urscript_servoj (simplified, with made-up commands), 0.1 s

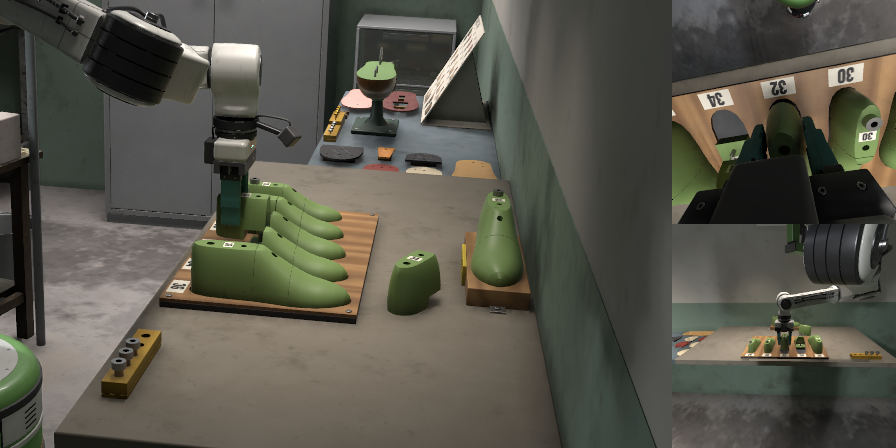R joints -10 80 -112 134 67 -81 -83, 462 352 71, 0 0 -100, -78 63 0, 46. Torso joints 474. Base. Camera 1854 -397 566, -79 53 -31, 55 84 5
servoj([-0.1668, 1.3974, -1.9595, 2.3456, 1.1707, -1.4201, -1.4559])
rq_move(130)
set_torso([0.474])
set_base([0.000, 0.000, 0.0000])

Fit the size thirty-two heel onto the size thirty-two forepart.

servoj([-0.1713, 1.3803, -1.9806, 2.3138, 1.1477, -1.4056, -1.4722])
rq_move(162)
set_base([0.000, 0.000, 0.0006])
